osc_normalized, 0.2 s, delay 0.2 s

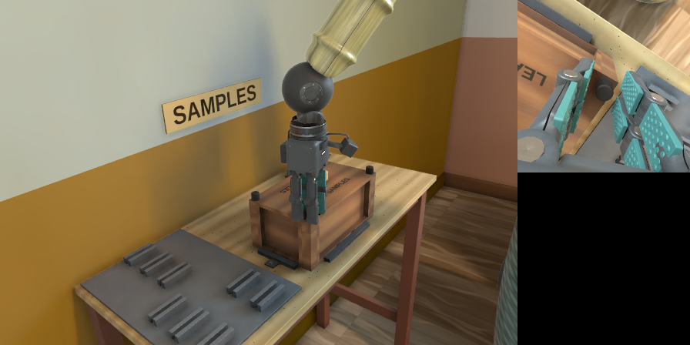R 534 -3 132, 0 0 -100, -29 96 0, 32. Camera 125 539 507, 65 -65 -40, -73 -68 -6

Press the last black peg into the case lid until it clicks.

[0.087, -0.138, 0.132, 0.000, 0.000, 0.000, 0.44]
